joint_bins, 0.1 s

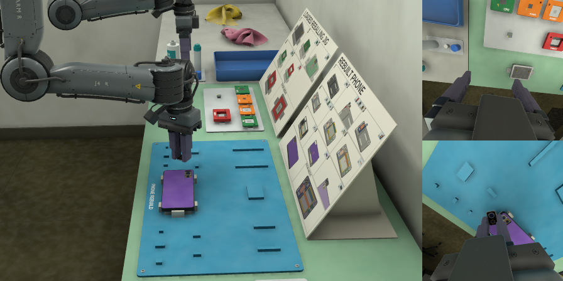R joints -10 7 -4 100 -69 -85 17, 319 -189 57, 2 -2 -100, 84 -55 2, 19. L joints -15 -3 14 117 11 -101 -28, 330 335 146, 2 -2 -100, -4 -100 2, 94. Torso joints 609. Base. Camera 358 -1350 706, 3 88 -47, 100 -3 -1

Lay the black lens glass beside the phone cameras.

128 127 136 127 127 131 100 49 128 128 128 128 128 128 128 255 128 128 128 128
